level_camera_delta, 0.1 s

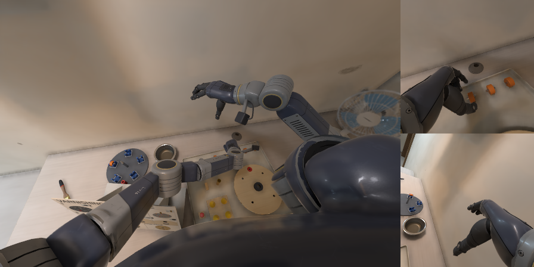R 21 366 355, -35 91 23, -76 -42 49, 96, tips 15 -12 123, 21 106 124, 4 106 125, -13 107 122, -28 104 102. L 217 726 351, 40 91 10, 25 0 -97, 38, tips 15 -11 125, 15 -83 126, 7 -44 74, -10 -40 66, -21 -39 60. Base. Head -17 57. Camera 786, 0 84 54, 100 0 0

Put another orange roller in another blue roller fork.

R500500500500500500500t500500500r500500500 L501507500500500500496t500496500i500504500m500500500r500500500l500500500
